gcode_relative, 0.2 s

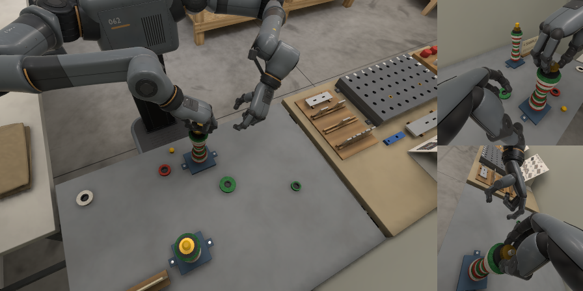R 534 36 1025, 0 0 -100, 46 89 0, 26, tips 17 25 124, 25 67 125, 6 68 124, -13 41 62. L 532 173 993, -29 -49 -82, -91 40 9, 39, tips 17 -8 116, 27 -84 117, 6 -43 75, -13 -40 66. Camera 873 -102 1555, -42 27 -87, 45 89 6

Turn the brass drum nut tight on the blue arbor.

T1 G91 G1 X0.0 Y1.2 Z0.4 A-0.3 B0.2 C-20.6 S11.2
T1 M100 (ring) 0.0 0.0 -1.5
T2 G91 G1 X0.0 Y0.0 Z0.0 A0.0 B0.0 C0.0 S38.4
